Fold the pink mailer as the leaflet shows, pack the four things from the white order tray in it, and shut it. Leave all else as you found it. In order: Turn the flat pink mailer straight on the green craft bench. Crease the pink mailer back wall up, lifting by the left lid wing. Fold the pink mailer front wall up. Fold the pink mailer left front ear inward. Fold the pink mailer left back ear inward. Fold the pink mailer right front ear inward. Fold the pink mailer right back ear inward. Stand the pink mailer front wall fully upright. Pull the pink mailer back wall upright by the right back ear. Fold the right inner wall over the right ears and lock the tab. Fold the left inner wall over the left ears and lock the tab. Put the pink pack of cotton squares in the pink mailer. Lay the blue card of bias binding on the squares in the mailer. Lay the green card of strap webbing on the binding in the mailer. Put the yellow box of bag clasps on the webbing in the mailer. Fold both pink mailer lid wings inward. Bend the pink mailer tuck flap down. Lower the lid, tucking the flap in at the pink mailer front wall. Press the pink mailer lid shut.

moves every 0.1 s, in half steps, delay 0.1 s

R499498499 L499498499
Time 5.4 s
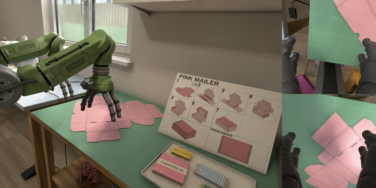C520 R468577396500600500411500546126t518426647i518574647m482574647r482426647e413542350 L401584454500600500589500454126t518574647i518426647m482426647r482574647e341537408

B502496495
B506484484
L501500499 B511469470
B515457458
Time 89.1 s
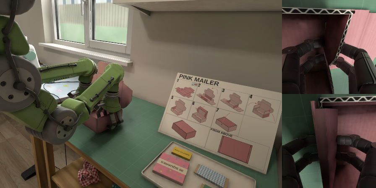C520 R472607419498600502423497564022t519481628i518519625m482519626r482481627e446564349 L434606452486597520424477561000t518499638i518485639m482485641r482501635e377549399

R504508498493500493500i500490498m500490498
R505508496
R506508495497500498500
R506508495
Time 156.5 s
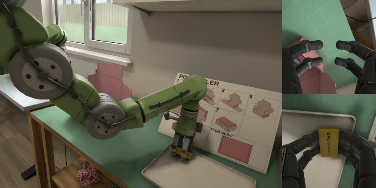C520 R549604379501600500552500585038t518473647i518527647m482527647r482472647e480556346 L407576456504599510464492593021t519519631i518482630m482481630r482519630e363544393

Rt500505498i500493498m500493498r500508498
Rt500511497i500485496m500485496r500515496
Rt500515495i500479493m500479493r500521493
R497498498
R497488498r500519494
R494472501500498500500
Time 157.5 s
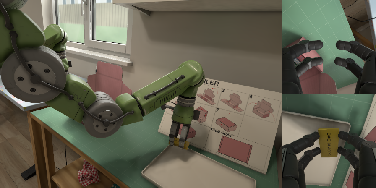C520 R538590383502600501531499595035t518475646i518525646m482525646r482474646e476555347 L407576456504599510464492593021t519519631i518482630m482481630r482519630e363544393

R401472534498438499500
R400474536500438500500
R399476534499436502500
R401478534499436502500
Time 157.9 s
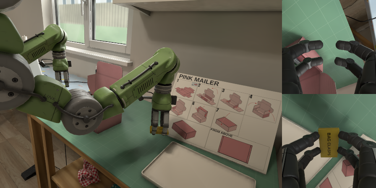C520 R517584390503600501485499599035t518475646i518525646m482525646r482474646e462552345 L407576456504599510464492593021t519519631i518482630m482481630r482519630e363544393

R403482535500436500500
R406486537500438500500
R408492539500438500500
R408494541499438502500
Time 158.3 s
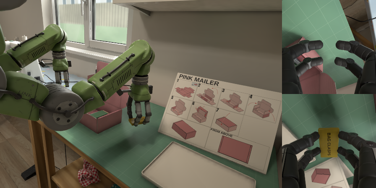C520 R498582398503600502443500582035t518475646i518525646m482525646r482474646e451550343 L407576456504599510464492593021t519519631i518482630m482481630r482519630e363544393

R403496550499442502500
R399496559500452500500
R401498570500472500500
R404500580502488501500
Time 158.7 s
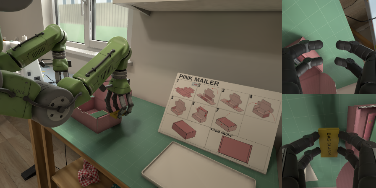C520 R480581410504600502423502564035t518475646i518525646m482525646r482474646e446549345 L407576456504599510464492593021t519519631i518482630m482481630r482519630e363544393

R406500583
R407502582
R415520575
R426544565
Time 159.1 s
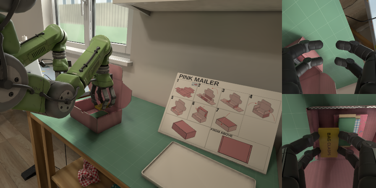C520 R459585429503600502422501562035t518475646i518525646m482525646r482474646e443551356 L407576456504599510464492593021t519519631i518482630m482481630r482519630e364544393

R456566540502500501500
R484574513
R498552499
hold
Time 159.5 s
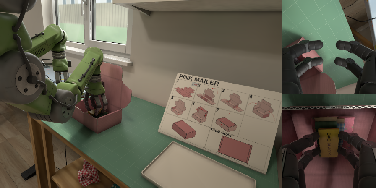C520 R454597432503600502422501562034t518475646i518525646m482525646r482474646e442559359 L407576457504599510464492593021t519519631i518482630m482481630r482519630e363544393

hold
hold
Rt500510497i500485496m500485495r500514496 L508492503501510498500t500503500i500496500m500497500r500503500
Rt500503499i500495499m500495499r500505499 L517484504502518497500t500505500i500494500m500495500r500505500
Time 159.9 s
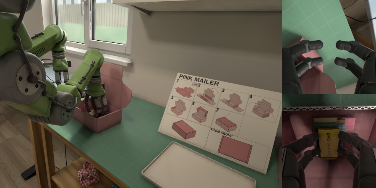C520 R454596432503600502422501562035t518475646i518525646m482525646r482474646e442559359 L408575457504599510467492594023t519520631i518481630m482480630r482520630e364544393

Rt500499500i500501500m500501500r500499500 L521482505503522495500
Rt500499500i500501500m500501500r500499500 L521482505502522494500
Rt500498500i500502500m500502500r500499500 L520482506501522496500i500499500
R502500497t500498500i500502500m500502500r500498500 L520482506502522497500
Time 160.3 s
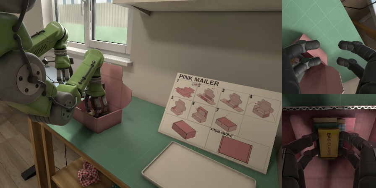C520 R454597432503600503422501562039t518473646i518528646m482527646r482472646e442559358 L412572458509599510482492598032t519524631i518476630m482476630r482524631e366543396

R502496497t500496500i500504500m500504500r500496500 L518482505503522495500
R502484497i500503500m500503500 L518482505503522495500
R502450494500498500500m500503500 L517484504503520495500
R504418491501494498500t500499500i500501500 L518484502501520496500
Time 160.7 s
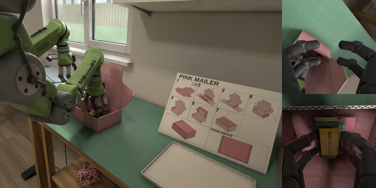C520 R455592432503600503421501562046t518469646i518531646m482531646r482469646e442557359 L417568460514598510498490599032t519524631i518476630m482476630r482524631e368543398

R517414473504478498500i500501500 L517484504501520496500
R534426448507458497500t500499500m500501500 L518482505503520495500
R544442429509444497500t500499500 L519482504503522495500
R548454424511440495500t500499500 L521482505503522495500
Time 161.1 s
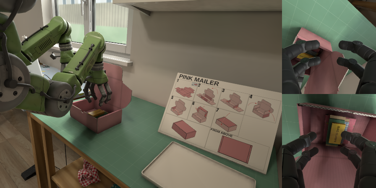C520 R461576423503600509408499539047t518468646i518532646m482532646r482468646e443549350 L421565461519598509513489599032t519524631i518476630m482476630r482524631e370541401

R550460430509440494500t500499500 L522482508501522496500
R551460443509440494500t500500501r500499500 L523482509499522497500
R557458464508438491500 L525482510499522497500
R561458489508438488500 L526484511498522499500
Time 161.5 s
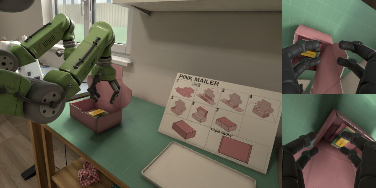C520 R474566411501598519401504489048t518468647i518532646m482532646r482468646e443544339 L427561463522597505531488594032t519524631i518476630m482476630r482524631e373539406

R564456510508440488500 L530486513494522501500
R566454521508440488500i500501501 L533486515493520503500
R562458533504440491500 L536488518491516506500
R553464544497442498500 L536492518488512511500
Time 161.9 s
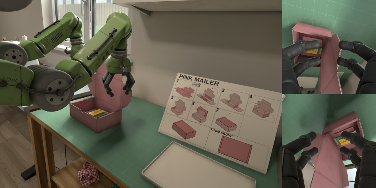C520 R486559416499597523413510452049t518468647i518533647m482532646r482468646e449536345 L433559466520598497543495590032t519524631i518476630m482476630r482524631e379532413

R541474553488446506500 L533494515488510511500
R530486559481454514500 L525496513492508509500
R515490552481464514500 L516496509494504505500
R505492528490480508500
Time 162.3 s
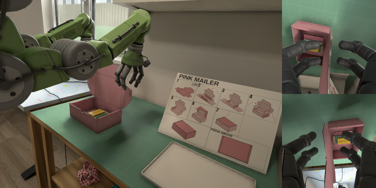C520 R493555428484598507436494424049t518468647i518533647m482532646r482468646e461519361 L439558470512599487548506588032t519524631i518476630m482476630r482524631e386523420

L499496497500500500500
hold
hold
hold
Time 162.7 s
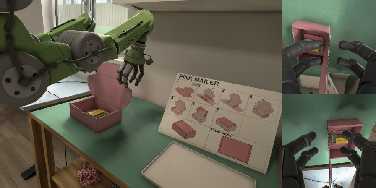C520 R492554428484598507436495423049t518468647i518533647m482532646r482468646e461517363 L439558469512599488548505588032t519524631i518476630m482476630r482524631e386523420

hold
R502502501
R500502500 L500500500
hold
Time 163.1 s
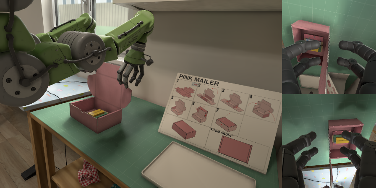C520 R493555428484598507436495423049t518468647i518533647m482532646r482468646e462518363 L439558470512599488548505588032t519524631i518476630m482476630r482524631e386523421

hold
hold
R497516498t500501500i500498500m500499500r500501500 L499520494501502498500t500498500i500501500m500501500r500499500
R494534498501500498500t500507500i500493500m500494500r500506500 L503538492t500494500i500505500m500505500r500495500e496528492
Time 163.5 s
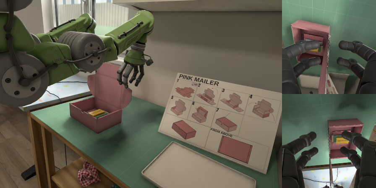C520 R492558428484598507436495423047t518469647i518532647m482531646r482468646e462519363 L439561469512599488549505587030t519523631i518476630m482477630r482523631e386525421

R494538498t500512500i500488500m500488500r500511500 L504542491501502498500
R494526498503502499500t500512500i500487500m500488500r500511500 L503530492i500505500m500505500r500495500
R497512498t500506500i500494500m500490500r500511500 L502516494501502498500t500498500i500505500m500504500r500496500
R497504498t500505500i500494500m500495500r500504500 Lt500498500r500497500
